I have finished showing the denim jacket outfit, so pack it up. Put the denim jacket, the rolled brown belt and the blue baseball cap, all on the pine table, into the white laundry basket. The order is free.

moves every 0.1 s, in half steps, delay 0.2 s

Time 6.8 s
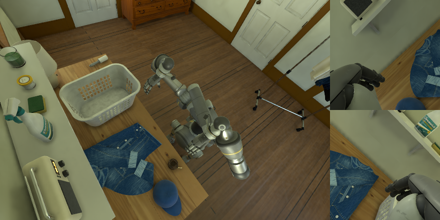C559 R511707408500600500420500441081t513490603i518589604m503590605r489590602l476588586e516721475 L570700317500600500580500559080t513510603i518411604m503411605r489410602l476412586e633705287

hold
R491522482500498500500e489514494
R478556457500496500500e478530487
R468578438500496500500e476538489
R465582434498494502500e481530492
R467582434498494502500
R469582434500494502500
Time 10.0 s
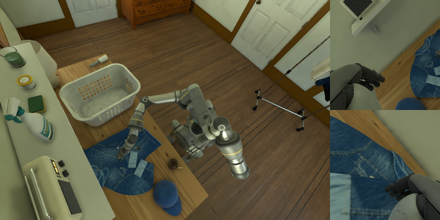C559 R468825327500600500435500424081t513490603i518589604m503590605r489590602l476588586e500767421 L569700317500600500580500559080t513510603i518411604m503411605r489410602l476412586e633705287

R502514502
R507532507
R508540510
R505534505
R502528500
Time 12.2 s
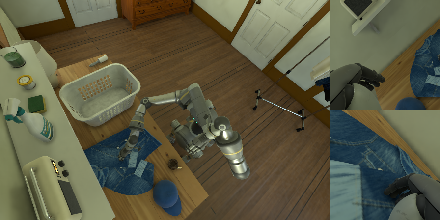C559 R469833328499600499435498424081t512487603i517581605m503587604r490578602l476581589e501771422 L570700317500600500580500559080t513510603i518411604m503411605r489410602l476412586e633705287

Ri500492501r500495500
Rm501493501r500495500l500495500
Rr500495500l500494500
Rm500493501r500495500l500494500
Rr500495500l500494500
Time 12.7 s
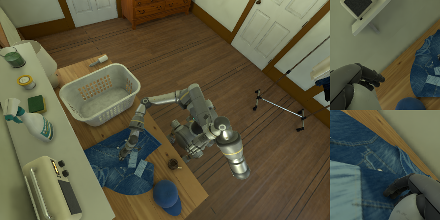C559 R468833328499600498435498424081t512486602i517578605m503585604r490571602l477572591e501771422 L570700317500600500580500559080t513510603i518411604m503411605r489410602l476412586e633705287

Rr500495500l500494500
Ri500498500r500495500l500494500
Rm501493501r500495500l500494500
Rt500504501m501498501r500501500l500499501
Rt500523505i500488501m501492501r500510500l500514500
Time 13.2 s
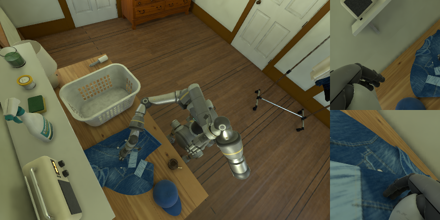C559 R468833328499600498435498424081t512486602i517578605m503584604r490565602l477563592e501771422 L570700317500600500580500559080t513510603i518411604m503411605r489410602l476412586e633705287

Rt501542503i500478499m501487500
Rt503557497i500469496m501480499r500505500l500509499
Rt503552495i500473495m500483499r500499500l500500499
Rt505543487i499479494m500487498r500494500l500494500
Rt506538478i499476493m500481498r500492500l500492500
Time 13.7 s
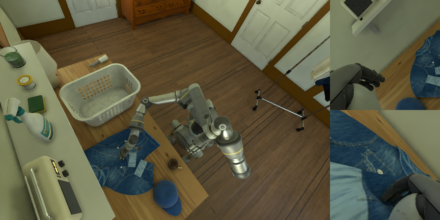C559 R469832329500600499435499424050t511507607i518564605m504574604r490572602l477574592e501771422 L570700318500600500580500559080t513510603i518411604m503411605r489410602l476412586e633705287

Rt506530478i499470490m500477496r500490500l500490500
Rt506528481r500488500l500490500
Rt506527483i499471489r500488500l500489500
Rt507530481i499471488m501486495r500488500l500489500
Rt507532480i499470487m501485495r500488500l501489500
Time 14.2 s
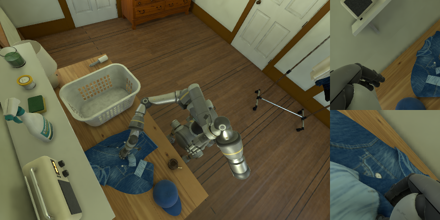C559 R468833328499600498436498424010t511531602i517552605m503554604r490561603l476562592e501771422 L570700317500600500580500559080t513510603i518411604m503411605r489410602l476412586e633705287

Rt507533479i498470487r500488499l501489500 Lt500501500i500498500
Rt507535478i498469486m501485494r500489499l501491500 Lt500507497i500492496m500495498r500498499
Rt507537477i498469486m501485494r501489495l500492500 Lt500514493i500488493m500490494r500492496l499496497
Rt507539476i497468485r502489495 Lt499517489i500483489m500482488r500486492l499491493
Rt507541475i497468484m502486494r502490495l501496499 Lt500515488i500484488m500487490r500485490l498485486
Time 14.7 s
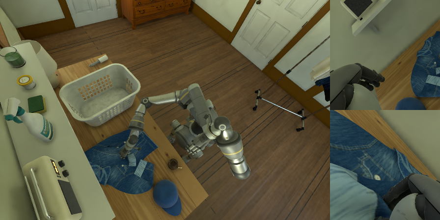C559 R468832328499600498436498424009t512527603i518548606m503549605r489549604l476546592e501771422 L570700317500600500580500559080t513512603i518410604m503410605r489410602l476412586e633705287

Rt507543474i496468483m503486494r501493497l501497499 Lt499508492m500491493
Rt507544473i496469482m502485493r501494497 Lt501504495i500493493m500494495r500494495l499491491
Li500497496r500495495
Rt507546472m501486493 Ll499497497
Ll499497496
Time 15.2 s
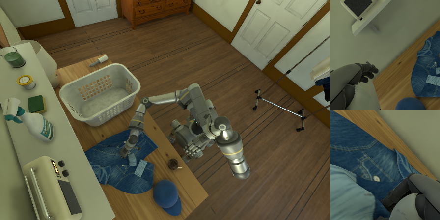C559 R468832328499600498436498424008t512524604i518545606m503544605r489544602l477541592e501771422 L570700317500600500580500559080t512531590i518391591m503392593r489393591l475399575e633705287

Ll499497496
hold
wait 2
R505514507505502497500
R505490507
R502452509500502502500
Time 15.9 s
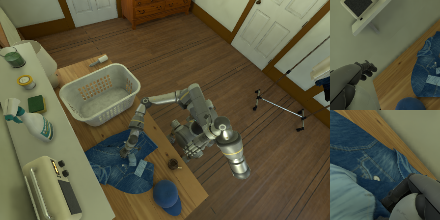C559 R468832328499600499435499424008t512524604i518545606m503544605r490543602l477541592e501771422 L570700317500600500580500559080t513531589i518390589m503389591r489389588l475396571e633705287

R501412515492504509500
R502392521487506514500
R502394519485504515500m501485492
R499396516485504515500
R499394516485504515500
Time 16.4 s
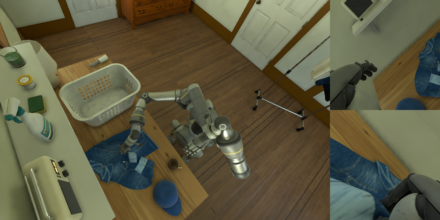C559 R469813331493599493433490426008t512524604i518545606m503544606r490543602l477540592e499764429 L570699318500600500580500559080t513531589i518390589m503389591r489389588l475396571e633705287

R500392518485504515500
R502394519485506515500
R500394518485506515500
R500396518485504515500e502466529
R502396519485504515500e505466527
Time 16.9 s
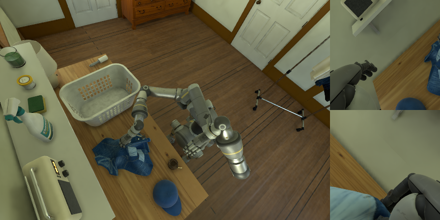C559 R468784336478595479433470432007t512525604i519545606m504545607r490543602l477540592e498755439 L570699317500600500580500559080t513531589i518390589m503389591r489389588l475396571e633705287

R502394519485506515500e505468524
R502392519484506517500e504470519
R502396519486504518500e505470517
R502398519487504516500e505470515
R504392521487506516500e506470511
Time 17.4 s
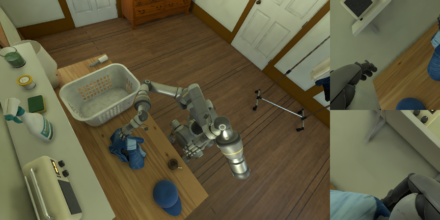C559 R468755340463587467436450441007t512525604i519544606m504545606r490543601l477540592e499747446 L570700317500600500580500559080t513531589i518390589m503389591r489389588l475396571e633705287

R506392522487506516500e506470509
R504396521486506518500e507470507
R504398521488506518500e507470506
R504396521489506516500e507470504
R506394522488506518500e508468502
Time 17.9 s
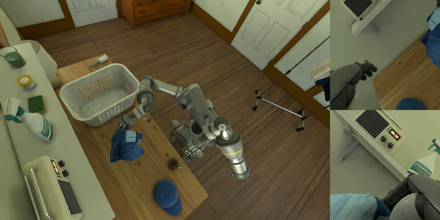C559 R468727346449575459442434452007t512525604i519544606m504544606r490543601l477540592e501739450 L569700317500600500580500559080t513531589i518390589m503389591r489389588l475396571e633705287

R505396524488506518500
R504398521487506516500
R506396522487506516500
R508394522488506518500
R508394522488506518500
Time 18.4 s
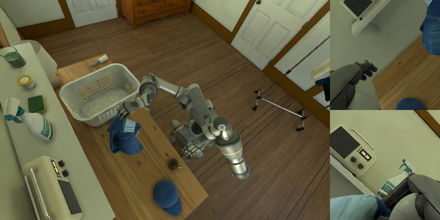C559 R469698351436562454451421463006t511526604i519544606m504544606r490543601l477540592e503730450 L569700317500600500580500559080t513531589i518390589m503389591r489389588l475396571e633705287

R506396522488508518500
R504398521488508518500
R506396522486506518500
R506394522486506518500e516462491
R505396524488506520500
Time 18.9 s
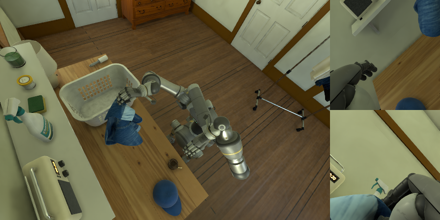C559 R469670357424546453462411475006t511526604i519544606m504544606r490543601l477540592e505721446 L569700317500600500580500559080t513531589i518390589m503389591r489389588l475396571e633705287

R506396522488506520500
R503424515491506514500
R503464507
R500494502498500502500
R500500500
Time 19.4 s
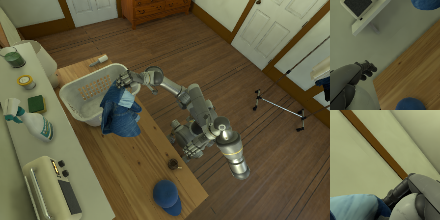C559 R470645362417530453474405485006t511526604i519544606m504544606r490543601l477540592e509712442 L569700317500600500580500559080t513531589i518390589m503389591r489389588l475396571e633705287

hold
hold
hold
hold
hold
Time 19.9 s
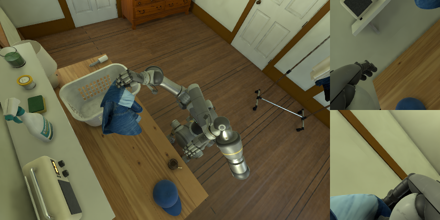C559 R470645362417530453474404486006t511526604i519544606m504544606r490543601l477540592e509712442 L569700317500600500580500559080t513531589i518390589m503389591r489389588l475396571e633705287

hold
hold
hold
hold
R487496526499504504500
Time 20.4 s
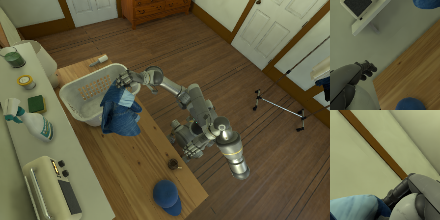C559 R470645362417530453474404486006t511526604i519544606m504544606r490543601l477540592e509712442 L569700317500600500580500559080t513531589i518390589m503389591r489389588l475396571e633705287

R469494551496506507500
R460494563496508507500
R460496563496508507500
R460496567496510507500
R456496577496512507500
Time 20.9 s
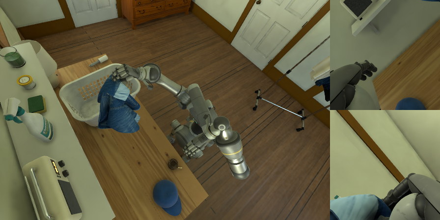C559 R463645372414526456477403488006t511526604i519544606m504544606r490543601l477540592e509714447 L569700317500600500580500559080t513531589i518390589m503389591r489389588l475396571e633705287

R450496586497514505500t509545472
R445496589499516504500
R445496589500516502500
R445496589500516502500
R445498591500516502500
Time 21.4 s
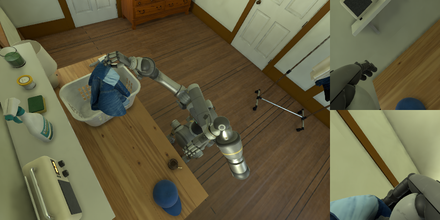C559 R449645394408522467480402493006t510526604i519544606m504544606r490543602l477540592e509719457 L569700317500600500580500559080t513531589i518390589m503389591r489389588l475396571e633705287

R445498591500518502500
R445500589500518502500
R445502587498516500500
R444514584498516498500e507502516
R444526582499516496500 L501504496
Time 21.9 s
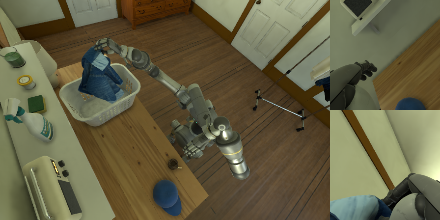C559 R433645419404521482479402496006t510526604i519544606m504544607r490543602l477540592e510722464 L569700317500600500580500559080t513531589i518390589m503389591r489389588l475396571e633705287

R446542575500516490500 L496526481500502500500
R449558561501514486500 L489552463500506500500
R454576544502512482500 L488564451500506500500
R461586531501510478500 L487564452500506500500
R470592518501508476500 L489562455500506500500
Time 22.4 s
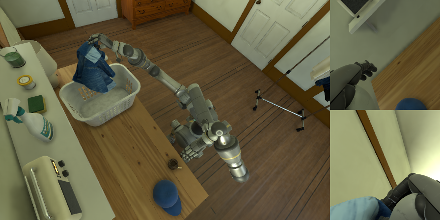C559 R417657439405531495469405499006t510526604i518543606m504544607r490544602l477540592e510725468 L568708312500600500582500557080t513531589i518390589m503389591r489389588l475396571e634710284

R476596505499506475500 L489562455500506500500
R480600496499504475500 L487564452500506500500e528544481
R481600492499504473500 L487564452500506500500
R483600492499504473500 L489562455500506502500
R485600493499504473500 L487562452500506502500
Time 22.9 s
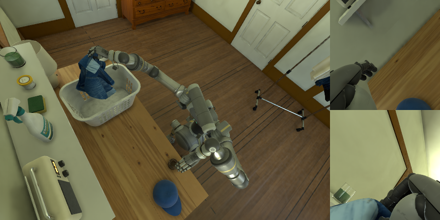C559 R409685442415552500448415501005t509525604i518542605m504543606r490544602l477540592e510733473 L564725299501600500585500553080t513531589i518390589m503389591r489389588l475396571e640723277

R487600495500504471500 L487564452500506500500
R489600496498502469500t510547471 L487564454500506500500
R494600499498504469500 L489562455500506500500
R496600501499504467500e501508504 L489562453500506500500
R500600502499506465500 L487564452500506500500e519526498
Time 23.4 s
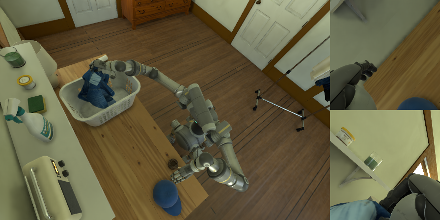C559 R406714441432573502427432504005t509524605i518541605m504543606r490543601l477540592e510739475 L560742287500600500588500547080t513531589i518390589m503389591r489389587l475396571e647735274

R505596505497506465500i496475484 L487564454500506500500
R509594508497508463500 L487562454500506502500
R510592512497510463500 L487564454500506502500
R510590510499510463500 L487564452500506500500
R514588513501510464500 L487562454500506500500
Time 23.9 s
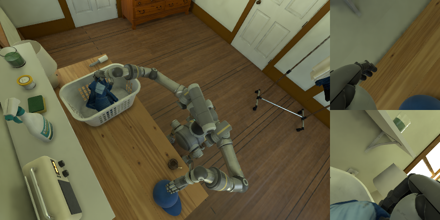C559 R407742442460591504409459511005t509525604i518540605m504543606r490543601l477540592e510743475 L557759274500600500591500542080t513531589i518390589m503389591r489389587l475396571e651743273

R515584515503512464500 L488564457500506500500
R515582515505514464500 L490566459500506500500
R517582516507514465500 L491566465e504516499
R517582516507514467500 L491566474500504502500e500514500
R518580520507516467500 L494566480e502518500
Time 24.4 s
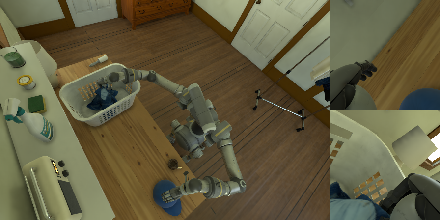C559 R412767446492599509403490521004t509525604i518540605m504543605r490543601l477540592e507746472 L553777262500600500593500537080t513531589i518390589m503389591r489389587l475396571e652750273

R519578518507516467500 L497568485500502500500
R519580518507516465500 L500570492
R517582518507516465500 L498564498
R516580520507516465500 L500536500
R517574518508514469500 L500510500
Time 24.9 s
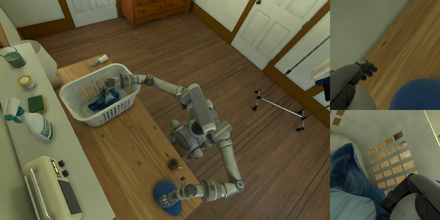C559 R417789451525596514408519535004t508525604i518540605m504543605r490543601l477540592e503750464 L552796258500600500594500535080t513531589i518390589m503389591r489389587l475396571e652755273

R512546511506508481500
R505516505
hold
hold
hold
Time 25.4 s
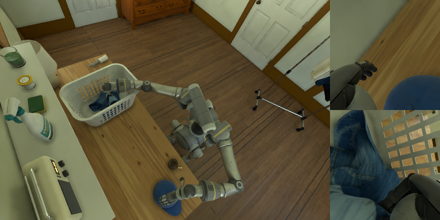C559 R421802454544589516416533543003t508526604i518540605m504542605r490543601l477540592e500754451 L552799258500600500594500535080t513531589i518390589m503389591r489389587l475396571e652756273

R498500500
hold
hold
hold
hold
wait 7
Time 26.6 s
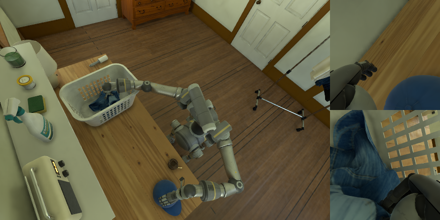C559 R421801454543589516416533543003t508526604i518540605m504542605r490543601l477540592e500754450 L552799258500600500594500535080t513531589i518390589m503389591r489389587l475396571e652756273

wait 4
Rt511546472
Rt510541478i497480489m500491495r500499499l499503501
R500498500t506521493i499501499m499507500r499512501l496513503
R500496500t504491500i500524501m499524500r500522501l498528501
R500496500t504480501i500531501m499527500r500524500l500527500
R500496500t504474500i499526498m500523498r501518499
R500496500t502483500i500514498m500510499l501510498
R500496500t501495499i500503499r500504500l502505499
R502490500498500502500t500501500m500499500
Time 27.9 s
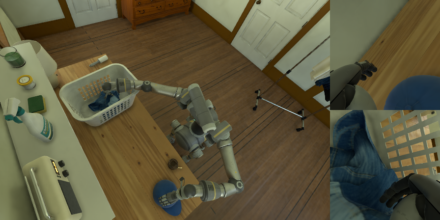C559 R421801455543589516416533543044t512512605i518568606m503569606r489568602l475568593e499754450 L552799258500600500594500535080t513531589i518390589m503389591r489389587l475396571e652756273

R504456499494494509500
R509420498491488516500
R515398497490486520500
R515392497487486522500
R513390495487484524500 L500516498500502500500
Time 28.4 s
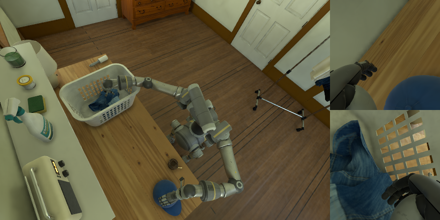C559 R421791454537592514412529538052t513508604i518571605m503572605r489572602l477574592e502750460 L552799258500600500594500535080t513531589i518390589m503389591r489389587l475396571e652756273

R513390497487484524500 L503530496500506500500
R518390490487484524500 L503538495500506500500
R523394478487482524500 L501538496500504500500
R534408462489478522500 L500538500
R547424442490476518500 L500536500
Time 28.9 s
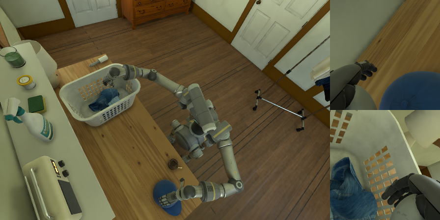C559 R425762452514599506403512522051t513508604i518571605m503571605r489572602l477573592e509744475 L553804257500600500595500532080t513531589i518390589m503389591r489389587l475396571e653758273

R554448425493476513500e514492519 L500532500
R557472414496476509500 L500526500e498502500
R560488408497476505500 L500524500e498500500
R562496409497478504500 L500522500
R562502409499478504500 L500518500t499500500
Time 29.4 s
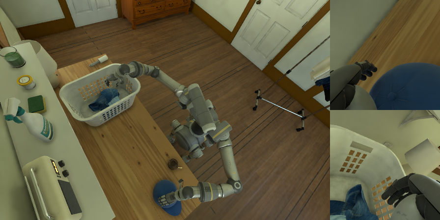C559 R437744436497600500400497500051t513508604i518571605m503571605r489572602l477573592e513742480 L553813257500600500595500532080t513531589i518390589m503389591r489389587l475396571e652761273

R562506407500478502500
R562508407500480502500
R565512411500480502500
R567514414500480502500
R568518416500480500500e488494479 Lt500500501
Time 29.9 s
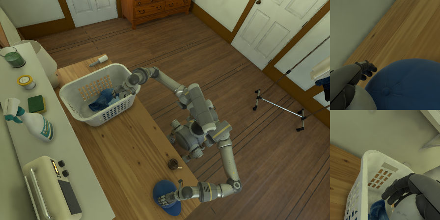C559 R454745411494600498402494480051t513508604i518571605m503571605r489572602l477573592e511742478 L553816257501600500595499532080t513531588i518390589m503389591r489389587l475396571e652761273

R572524419500480500500e488490477
R573526421500480500500
R573530423500480500500 Lt499500500
R575534425500480498500
R576536430500482498500
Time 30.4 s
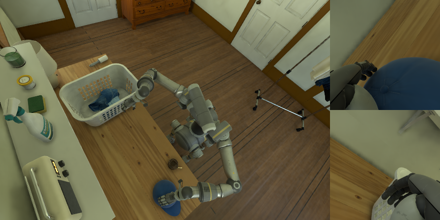C559 R474750389493600497408493462051t513508604i518571605m503571605r489572602l477573592e508740471 L553816257500600500595499532080t512531589i518390589m503389591r489389587l474396571e652761273

R576538430500482498500
R576540430500482498500e482496447 Lt499499500
R576540430502482498500e482494439
R576538430502482498500e481498433
R576540430501482496500e484500427 Lt501500500
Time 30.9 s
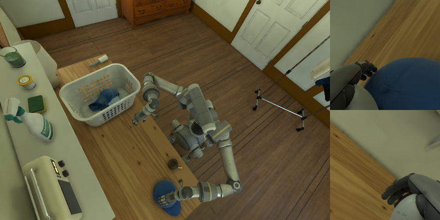C559 R495760369495600497416494446051t513508604i518571605m503571605r489572602l477573592e503740459 L553816257500600500595500532080t512531589i518390589m503389591r489389587l474395571e652761273

R576540430501482496500
R578538430500482498500
R578540430500482498500 Lt501500500
R576540430500482498500
R576540430502482498500
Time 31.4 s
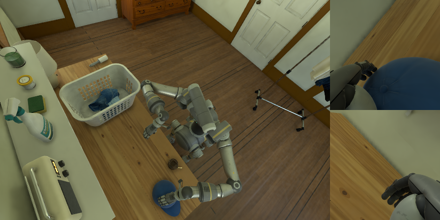C559 R516771350497600498426496433051t513508604i518571605m503571605r489572602l477573592e499740438 L553816257500600500595500532080t512531589i518390589m503389591r489389587l474395571e652761273

R576538430502482498500
R576540430500482498500
R575542432500482498500
R573546435500482498500
R568552438500484498500
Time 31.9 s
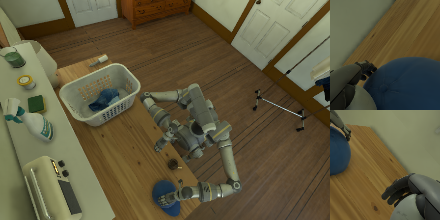C559 R537782332499600499438499421051t513508604i518571605m503571605r489572602l477573592e501744412 L553816257500600500595500532080t513531589i518390589m503389591r489389587l474395571e652761273

R561558443500486498500
R556566448500488500500
R548574457500490500500
R542580466
R532584474500496498500
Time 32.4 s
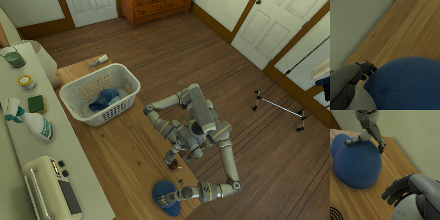C559 R555796316500600500450500413051t513508604i518571605m503571605r489572602l477573592e509752392 L553816257500600500595500532080t513531589i518390589m503389591r489389587l474395571e652761273

R522584480
R513560488498498500500
R505526495
Lt500500499
hold
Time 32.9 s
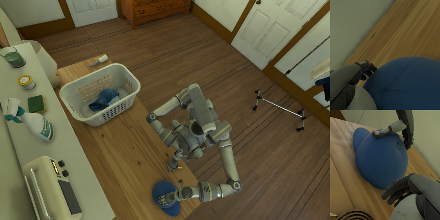C559 R563817309501600500454501411051t513508604i518571605m503571605r489572602l477573592e515764384 L553816257500600500595500532080t513531589i518390589m503389590r489389587l474395571e652761273

hold
Lt500500501
R500506500 Lt501500500
R501524496 Lt500500501
R502542492
R501550494
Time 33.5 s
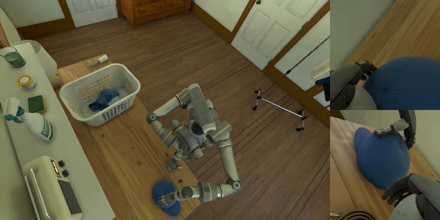C559 R563819309501600500454500411051t513508604i518571605m503571605r489572602l477573592e515765384 L553816257500600500595500532080t513531588i518390589m503389590r489389587l474395571e652761273

R502548498
R500540498500500502500 Lm500501501
R500530498
R500514500
hold
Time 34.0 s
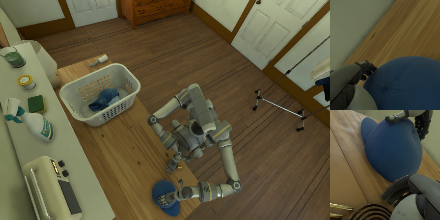C559 R563831307500600500454500411051t513508604i518571605m503571605r489572602l477573592e517771383 L553816257500600500595500532080t513531589i518390589m503389590r489389587l474395571e652761273

hold
Rt500501500i500499500r500499500l500501500 Li500501501r500500501l500501502
Rt500505500i500496500m500496500r500496500l500497500 Lt500496504i500504504r500504504l501504505
Ri500495500m500495500r500495500 Lt500499500i500507506r500508506
Rt500505500i500495500r500495500 Lt500500499i500510508r500508506l502504504
Rt500499500i500495500m500495500r500495500l500497499 Lt500499500i500501500r500503502l501501501
Ri500495500m500495500r500495500 Lt500496503i500501500m500501501
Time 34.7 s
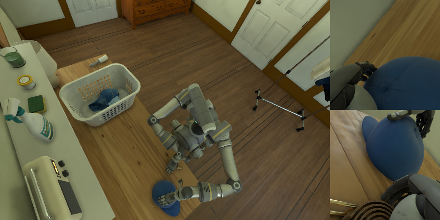C559 R563832308500600500454500411046t513510604i518568605m503569605r489569602l477571592e518772383 L553816257500600500595500532080t513530591i518391591m503389591r489393591l475398574e652761273

Ri500495500r500495500l500496500
Ri500495500m500496500r500495500l500495500 Lt500496504i500503502m500503502r500501501l500501501
Ri500495500m500496500r500495500l500494500
Ri500495500m500496500r500495500
Ri500495500m500496500r500495500l500495500 Li500504502r500501501l500501501
